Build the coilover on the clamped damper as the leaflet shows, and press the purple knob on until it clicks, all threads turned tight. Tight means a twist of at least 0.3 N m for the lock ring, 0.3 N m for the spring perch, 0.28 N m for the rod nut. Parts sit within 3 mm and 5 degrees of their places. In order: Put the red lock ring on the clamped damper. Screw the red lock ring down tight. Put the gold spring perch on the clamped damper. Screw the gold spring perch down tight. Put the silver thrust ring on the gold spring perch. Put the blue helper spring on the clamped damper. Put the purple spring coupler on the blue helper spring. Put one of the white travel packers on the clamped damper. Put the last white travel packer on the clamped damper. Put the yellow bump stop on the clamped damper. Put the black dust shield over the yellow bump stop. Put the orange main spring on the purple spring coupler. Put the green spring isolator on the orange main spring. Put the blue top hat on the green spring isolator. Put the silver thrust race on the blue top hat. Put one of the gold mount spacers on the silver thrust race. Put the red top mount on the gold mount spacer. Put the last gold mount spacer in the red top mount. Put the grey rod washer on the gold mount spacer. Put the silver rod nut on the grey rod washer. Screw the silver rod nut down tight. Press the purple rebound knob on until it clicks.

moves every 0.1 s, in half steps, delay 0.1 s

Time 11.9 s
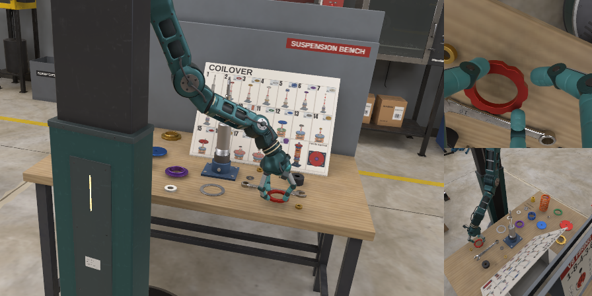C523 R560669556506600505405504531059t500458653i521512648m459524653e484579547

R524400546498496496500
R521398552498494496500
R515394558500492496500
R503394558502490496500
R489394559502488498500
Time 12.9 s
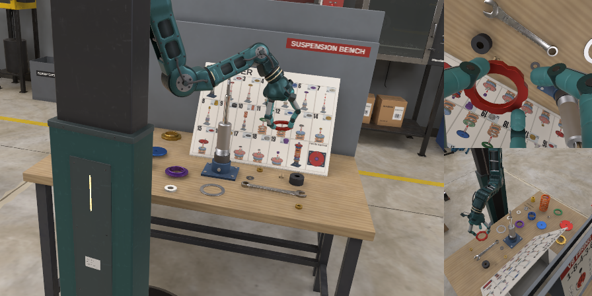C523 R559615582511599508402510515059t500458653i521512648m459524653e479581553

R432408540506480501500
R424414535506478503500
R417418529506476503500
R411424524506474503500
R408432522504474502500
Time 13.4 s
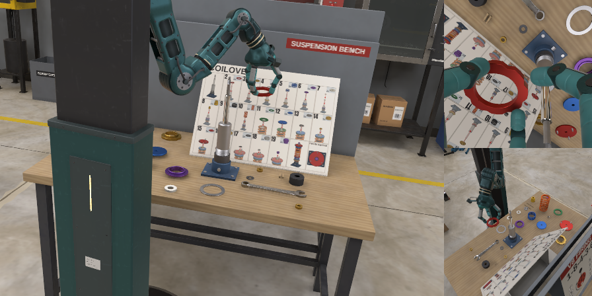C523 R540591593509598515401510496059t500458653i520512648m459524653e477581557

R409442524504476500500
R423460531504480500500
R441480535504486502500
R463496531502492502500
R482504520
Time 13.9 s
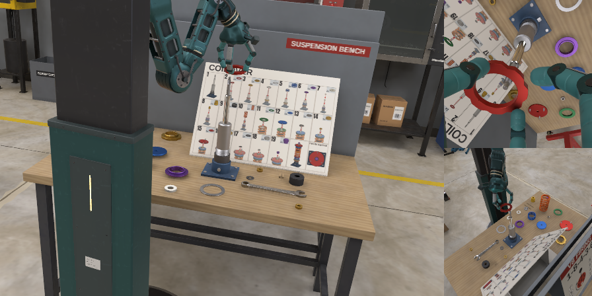C523 R518578600506598520403511477059t500458653i520512648m459524653e474580561

R495506508502500500500
R500502502502500500500
hold
hold
R500508500
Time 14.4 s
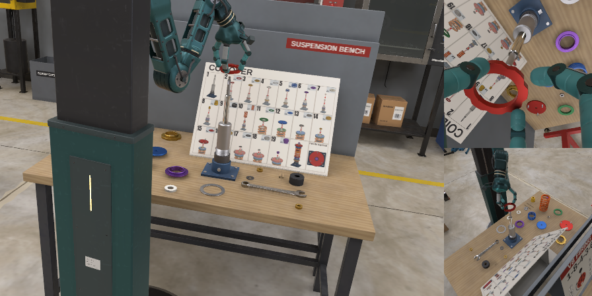C523 R516578603506598521404511476059t500458653i520512648m459524653e473581562

R500520502
R500544502
R498566500
R498586500500500500500
R498598500498500500500
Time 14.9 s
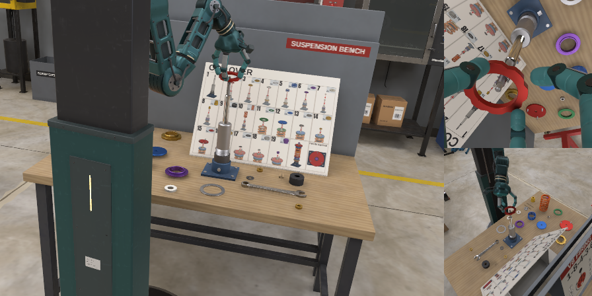C523 R516587603505598520403510476059t500458653i520512648m459524653e467583556

R500604500
R500604500
R500600500500500500500
R500590500
R500572500
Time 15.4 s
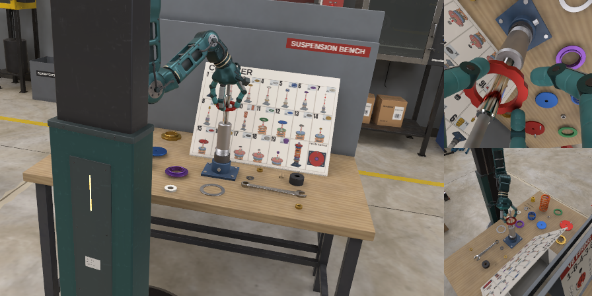C523 R516612603505598519403509476059t500458653i520512648m459524653e455585543

R500554500
R500540500
R500534500
R500540500502500498500
R500552498504500498500
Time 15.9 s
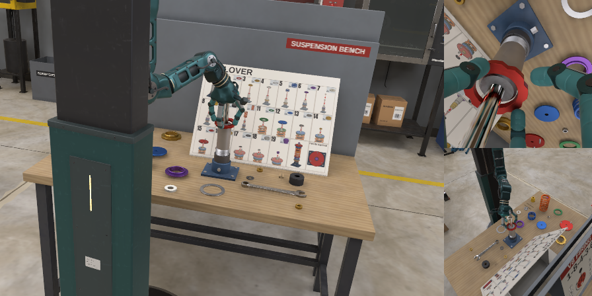C523 R516629603505598519403509476059t500458653i520512648m459524653e452586540

R498566498504500498500
R498580500502500498500
R500574500
R500562500
R500546500
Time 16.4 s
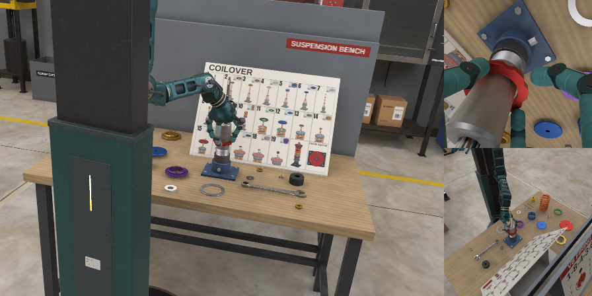C523 R516646603506597522404511476059t500458653i521512648m459524653e450585538

R500532498
R500520498
R500512500
hold
hold
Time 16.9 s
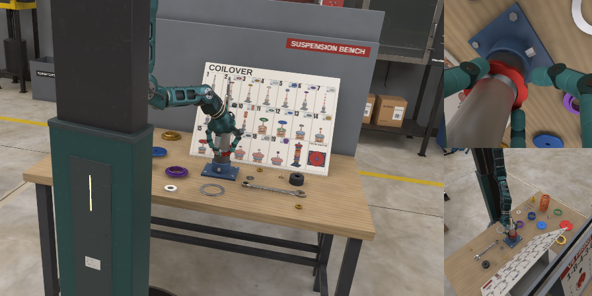C523 R516654603506597522404512476059t500458653i521512648m459524653e451586539

hold
R500502500t500511497i503502501m517490496
Rt500501499i513507503m508496498
Rt500490500i524514504m497502500
Rt500486500i525514503m493504500
Rt500485500m491505500
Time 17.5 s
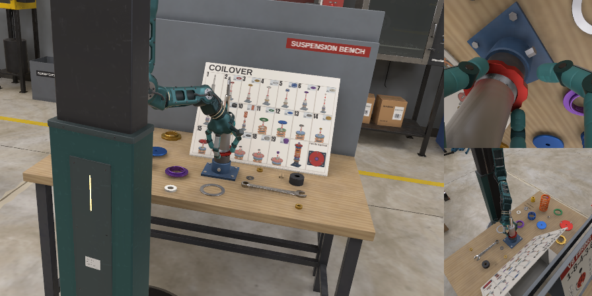C523 R516655603506597522404512476068t500456652i531518651m459524652e451586539

Rt500492500
Rt500498500m497502500
hold
Rt500501500
Rm501500500
hold
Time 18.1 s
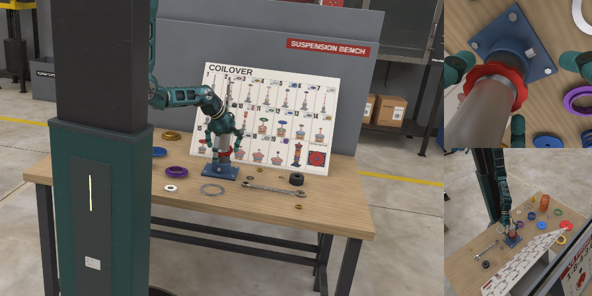C523 R516655603506597522404512476096t500443652i548528652m451528653e451586539

hold
R497498486
R493496471
R488494451500502502500
R492494435499506506500t500498500i502501500m498501500
R510506433499518516500
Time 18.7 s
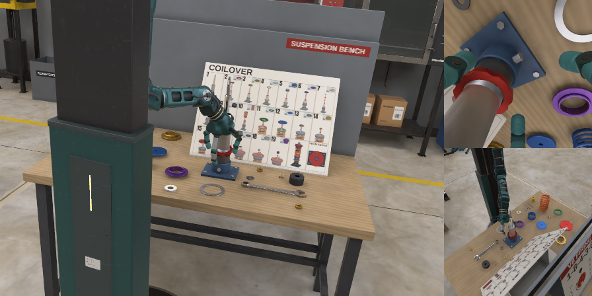C523 R514654595505597522403510477096t500443652i548528652m451528653e448585535

R536518437496528526500i502501500
R565526444495540538500
R582526455496550548500
R578516483497552552500
R561504516496548548500
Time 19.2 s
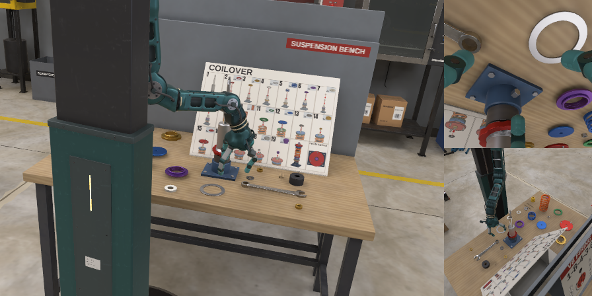C523 R527659581481596522403478510100t500442652i550529652m449529653e458585543

R535494559494544542500
R512490591491542533500
R491492596490534525500
R474498582490524517500
R462506561495512510500
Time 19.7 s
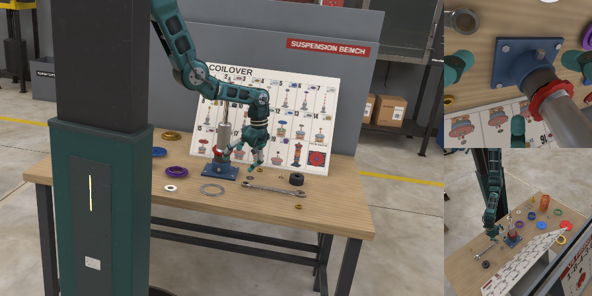C523 R531658599460587528425451545100t500442652i550529652m449529653e487576559

R458510542498506504500t500503500i498499500m502499500
R466510525t500509500i493496500m507496500
R476506516t500512500i490494500m510494500
R489504509t500511500i490494500m510494500
R496502504t500511500i501500500m499500500
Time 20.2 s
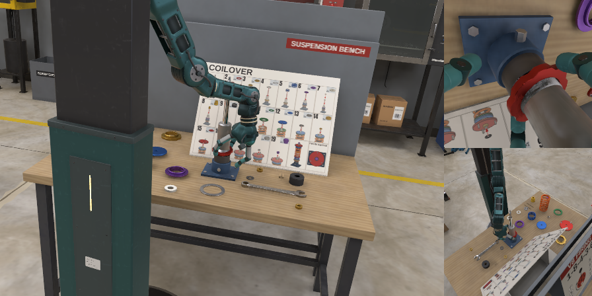C523 R523660608459587528429450550085t500451652i545526653m455526653e485576564

Rt500511500
Rt500501500i495497500m504497500
Rt500502499i488493499m511493499
Rt500505498i482490497m517490497
Ri482490497m517490497
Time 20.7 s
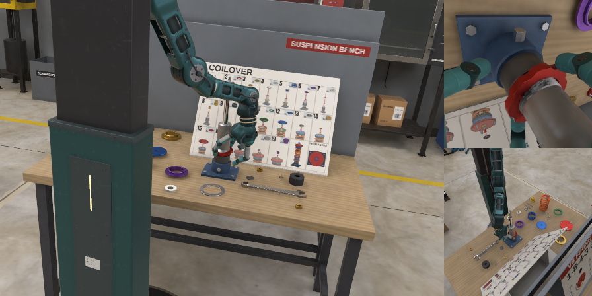C523 R523660608459587528429450549078t500460652i544526653m456525653e485576564

R500500498500510500500
R498498496500526500500
R493500491502552498500
R487498489502576498500
R483498490502590500500
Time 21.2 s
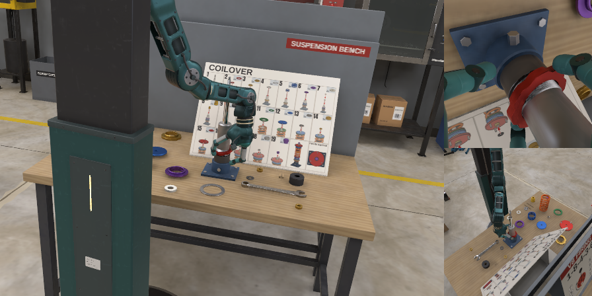C523 R522660607465587535439450562070t500466651i542524652m460523652e481578561

R480496496502596500500
R480496504502596498500
R480496504502596498500
R481498508502596498500
R483498510500596498500
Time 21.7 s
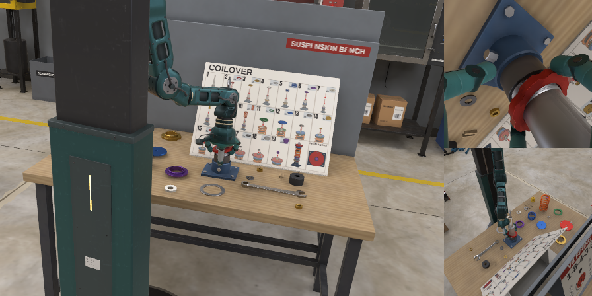C523 R516660605506587549512450586065t500466651i540523652m463521652e467584552

R483498512500596498500
R487498515502594500500
R492496519502594498500
R496498522500596498500
R498500524500596500500
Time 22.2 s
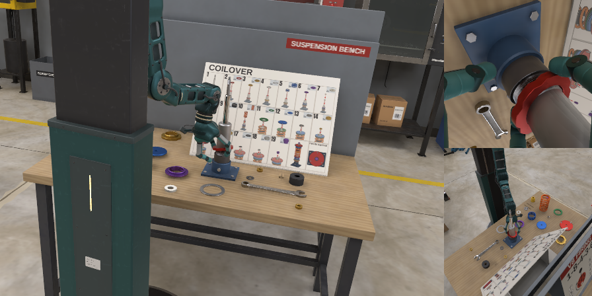C523 R511660608542587528572450549063t500466651i538522651m465520652e461585550

R504500524502596500500
R506500523502596500500
R508500521500596500500
R512498517500596502500
R517498516500596502500
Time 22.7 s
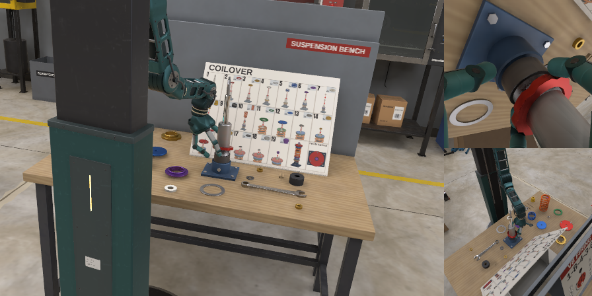C523 R511660614549586487583449478062t500466651i537521651m465520652e465582561

R515500511502586500500t500497500i494496499m505497499
R511500509502570500500t500487502i504502501m495503501
R506498505502544500500t500479502i513508501m486508501
R500498504t500480501i516509501m484509501
Ri514508500m486508500
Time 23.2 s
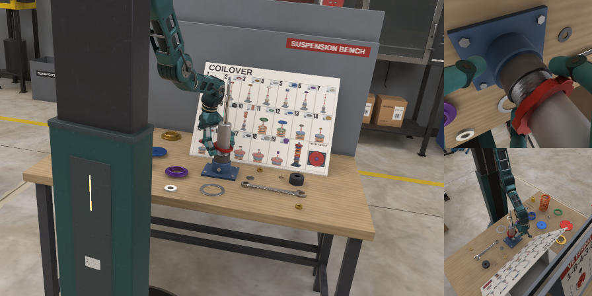C523 R514660616533587462557450435081t500450653i542524652m458524653e473576574

R500500500500500500500
Rt500498500i502501500m498501500
hold
R498500498500488500500
R495500493500470500500
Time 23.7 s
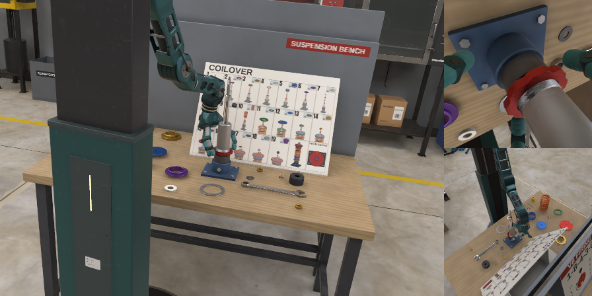C523 R514660616533587463557450435101t500442652i551530652m449530653e473576574

R489500487500444500500
R488500481500418500500
R490500475500402500500
R494500473500398500500
R500500474500398500500
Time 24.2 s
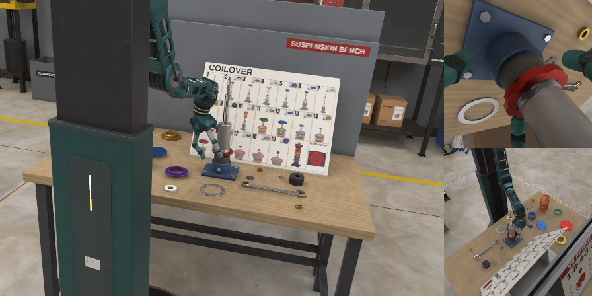C523 R512660612549587491585450484101t500442652i551529652m449529653e466582563

R504500476498398500500
R508502477498398500500
R512502479500398500500
R518500482500398500500
R519500486500398498500
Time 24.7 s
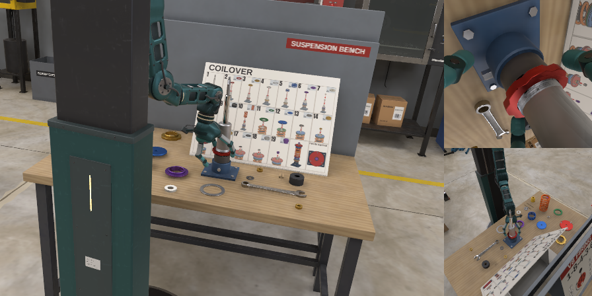C523 R513660607536587535563450560101t500442652i551529652m449529653e461585550

R523500490500398498500
R525500494498398500500
R524500498498398500500
R524500502500398500500
R524500506500398498500
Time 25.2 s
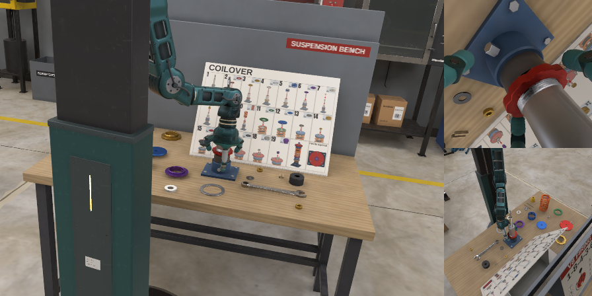C523 R519660606493586550489450586101t500442652i551529652m449529653e469583553

R523498512500398498500t500502500i499499500
R519498514498410500500t500507500i494497500m505497500
R513500511498426500500t500512500i490494500m510494500
R505500509500454498500t500511500i490494500
R502500504500482498500t500511500i501500500m510494500
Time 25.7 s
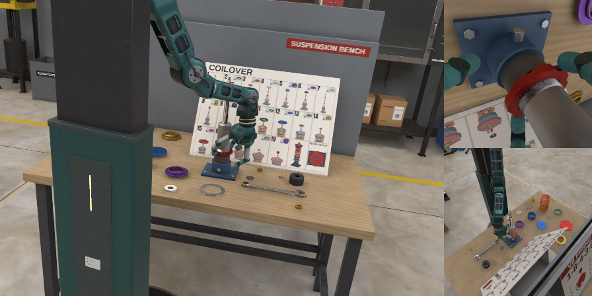C523 R523660608459586530431449551087t500450652i546527652m455526653e484576563

Rt500511500i501501500m499501500
Rt500501500i497498500m503499500
R498500498t500501499i490494499m508495498
R498500498500508500500t500504498i484491498m515491497
R497500494500522500500t500508498i482490497m518490497
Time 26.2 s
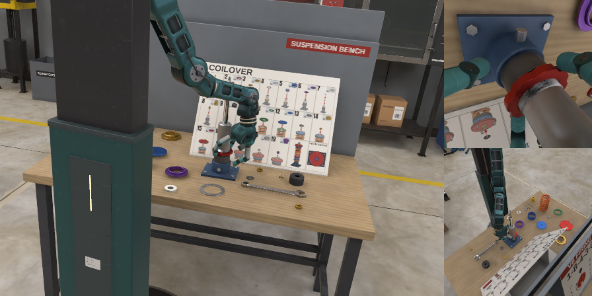C523 R523660608459587529429450549080t500458652i546526652m456525653e485576564

R491500489500546500500
R485500487500570500500
R481500486500586500500
R479500490500592500500
R476500494500592500500m517490497
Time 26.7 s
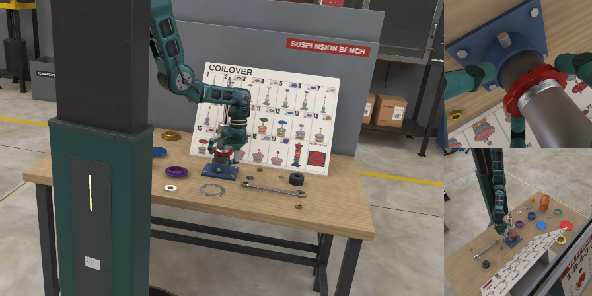C523 R520660606477587544460450577074t500466650i544526652m456525653e476581557

R476500498500590500500
R476500502502590500500
R477500506502592500500
R479500510502592502500
R481500512502592500500
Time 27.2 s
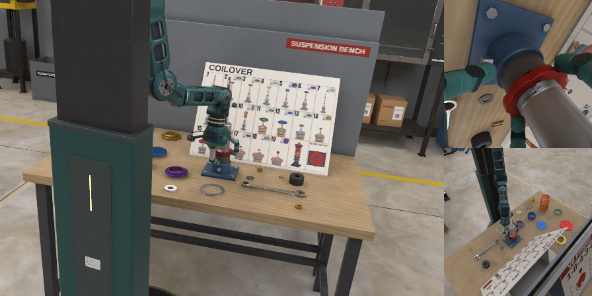C523 R515661606522587545538450578074t500466650i544525652m456526653e463584550

R482500516500592500500
R486500519500592500500
R490500521502590500500
R492500523502590500500
R496498524500592502500
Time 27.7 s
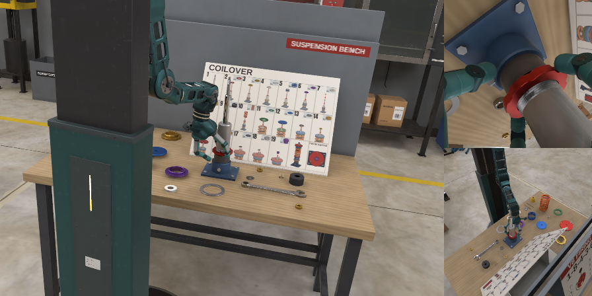C523 R512661610549586514583449523074t500466650i544525652m456526653e462584553

R502500524500592502500
R506500525500592500500
R508498523502592500500
R510498519502582500500t500498500i487492498m516491497
R511500515500568500500t500489502i495497500m507496499
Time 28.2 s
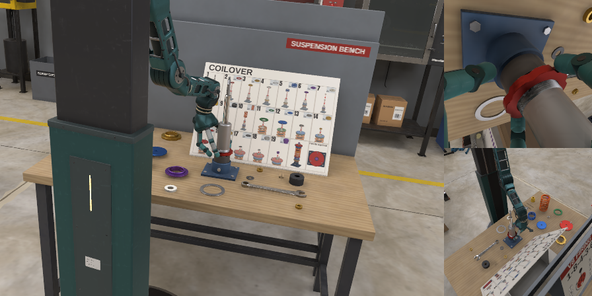C523 R513661615542587473573450453074t500466650i543525652m455526653e469580568

R507500511500546500500t500480503i504502501m498501500
R502498504500520500500t500479502i507504501m495503500
Ri508504500m495503500
R500500498500500500500i505503500m495503500
Ri502501500m498501500
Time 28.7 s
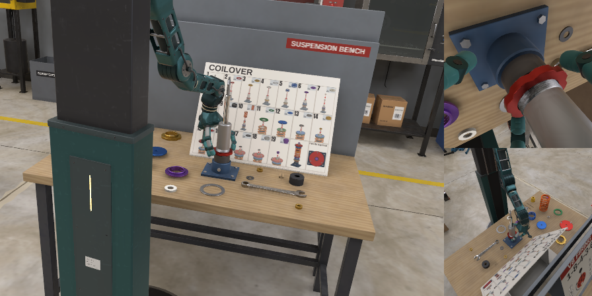C523 R514660616533587462557450435098t500443653i550529653m450529653e474576575

hold
Rt500499500
R500500500500496500500
R496500498500482500500
R493500493500464500500
R489500485500436500500
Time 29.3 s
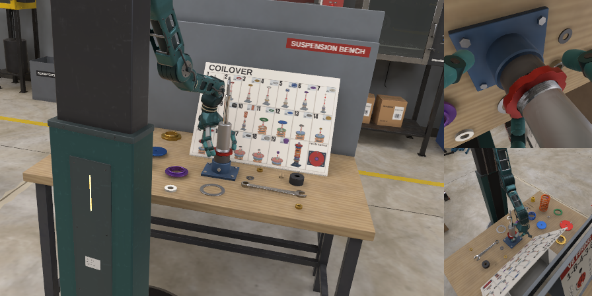C523 R514661616535587464560450438101t500442653i551529653m449529653e473576574

R488500479500412500500
R490500473500400500500
R496500474500398500500
R500500474500398500500
R504500476500398500500
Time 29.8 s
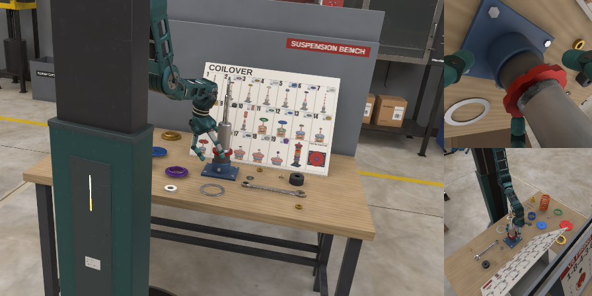C523 R512660611550587499587450497101t500442653i551529653m449529653e464583558

R510502477500398498500
R516502479500398498500
R518500482498398500500
R521498488498398500500
R523500492498398500500
